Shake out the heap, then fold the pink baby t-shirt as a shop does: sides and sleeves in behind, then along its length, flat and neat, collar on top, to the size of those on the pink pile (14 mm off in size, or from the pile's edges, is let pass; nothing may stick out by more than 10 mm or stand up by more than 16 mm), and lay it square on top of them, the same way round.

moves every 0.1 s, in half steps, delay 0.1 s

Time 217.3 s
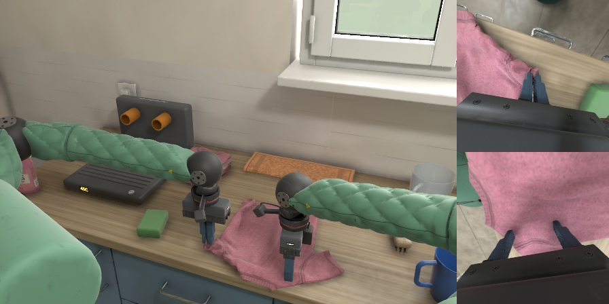C528 R534687451500600500525500597079e610600355 L483682469500600500406500533005e359617492

L484502501
L482502501500502500500
L479504501500502500500
L479504501500502500500
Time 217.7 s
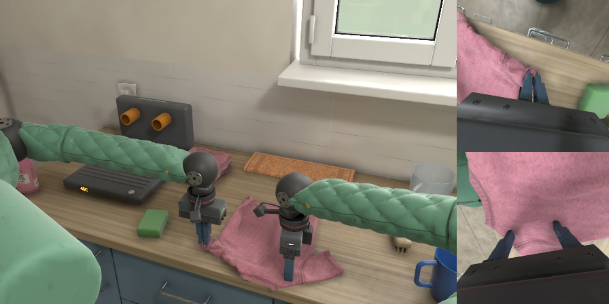C528 R534687451500600500525500597079e610600355 L480683470500600500406500534005e357617492

L479504501500502500500
L482502501500504500500
L484502501
L487502501
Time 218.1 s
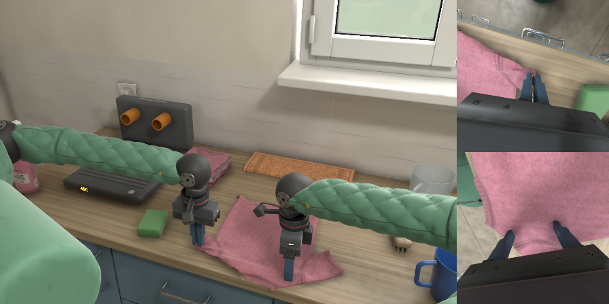C528 R534687451500600500525500597079e610600355 L476684470500600500407500536005e353619491

hold
hold
hold
hold
L499498499500500500503
